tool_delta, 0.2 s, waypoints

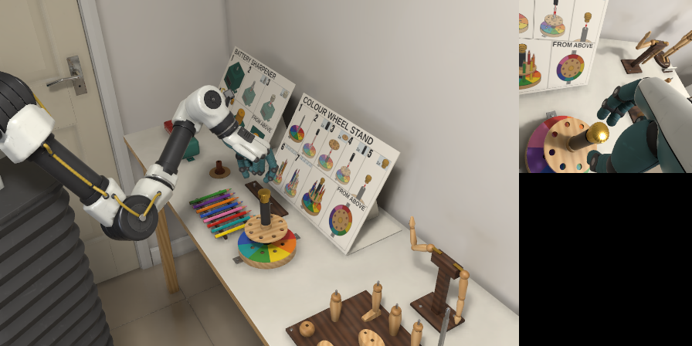R -42 720 1084, 2 100 3, 96 -1 -30, 38, tips 14 20 124, 23 73 125, 6 73 125, -10 40 63, -21 39 58. Base. Camera 1746, -3 55 83, 100 5 0

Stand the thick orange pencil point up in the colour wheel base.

R509485494501504479478t501511500i500489500m500489500r500500503l500500501 B500500500
